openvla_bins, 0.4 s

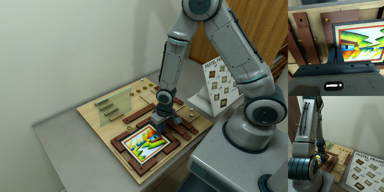R 78 163 884, -5 78 63, -76 38 -53, 6. Base. Camera 731, 4 -77 -63

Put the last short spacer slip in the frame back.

128 128 128 127 127 127 104 128 128 128
